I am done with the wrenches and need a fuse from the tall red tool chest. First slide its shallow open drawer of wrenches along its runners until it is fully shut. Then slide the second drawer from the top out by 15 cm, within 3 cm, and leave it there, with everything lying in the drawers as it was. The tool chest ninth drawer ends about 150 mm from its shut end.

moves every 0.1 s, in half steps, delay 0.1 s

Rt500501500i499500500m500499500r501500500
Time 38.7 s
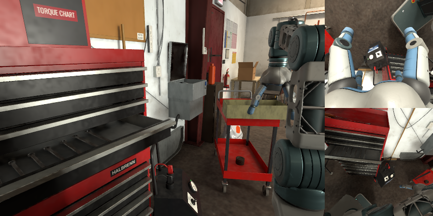C515 R604551428500600500402500478160t500407658i593500658m500593658r407500658e585498360

R492498502t500512500i488500500m500488500r512500500
R480498504502500500500
R467496507506502499500t500511500i489500500m500489500r511500500
R457494509506502499500t500510499i490500499m500490499r510500499
R446494508508502500500t500511500i489500500m500490500r510500500
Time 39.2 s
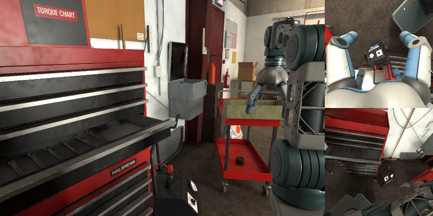C515 R599550429501600503402501479142t500420658i581500658m500581658r419500658e583498359

R434496506508502500500t500511500i489500500m500489500r511500500
R424496500510502500500t500512500i489500500m500489500r511500500e498498474
R417496496511500502500t500511500i489500500m500489500r511500500e508500472
R413498488511502502500t500511500i489500500m500489500r511500500e507500468
R406498484511502504500t500512500i489500500m500489500r511500500e499500467
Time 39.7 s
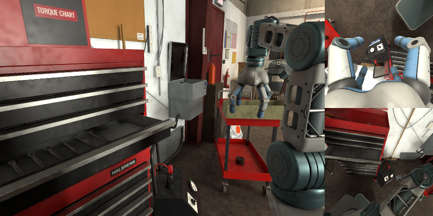C515 R580550430500599511402503480108t500438658i565500658m500565658r435500658e581498353

R401498479511500504500t500512500i489500500m500489500r511500500e497500466
R402500472511500506500t500512500i489500500m500489500r511500500
R402502466510502506500t500512500i488500500m500488500r512500500
R404504462510502506500t500512500i488500500m500488500r512500500
R403506458510500508500t500506500i487500500m500487500r513500500
